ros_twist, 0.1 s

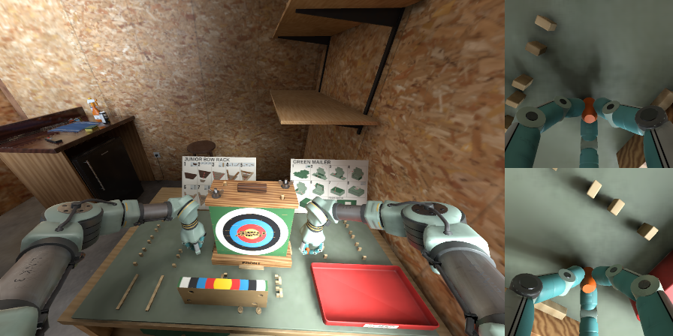R 552 -216 38, 0 0 -100, -100 -8 1, 9, tips 0 -14 146, 10 6 146, -11 6 146. L 542 259 39, -1 0 -100, 87 -50 -1, 10, tips 0 14 146, 11 -7 146, -10 -6 146. Base. Camera 118 4 714, 85 3 -53, 4 -100 0

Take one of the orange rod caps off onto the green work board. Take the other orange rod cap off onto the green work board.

right_twist: {linear: {x: -0.004, y: 0.001, z: -0.007}, angular: {x: 0.00, y: 0.00, z: 0.00}}
right_gripper: {position: 0.012}
right_thumb: {thumb_x: 0.000, thumb_y: -0.013, thumb_z: 0.002}
right_index: {index_x: 0.014, index_y: 0.007, index_z: 0.003}
right_middle: {middle_x: -0.010, middle_y: 0.007, middle_z: 0.003}
left_twist: {linear: {x: 0.003, y: 0.002, z: -0.007}, angular: {x: 0.00, y: 0.00, z: 0.00}}
left_gripper: {position: 0.013}
left_thumb: {thumb_x: 0.000, thumb_y: 0.014, thumb_z: 0.003}
left_index: {index_x: 0.015, index_y: -0.007, index_z: 0.002}
left_middle: {middle_x: -0.015, middle_y: -0.007, middle_z: 0.003}
cmd_vel: {linear: {x: 0.000, y: 0.000}, angular: {z: 0.00}}
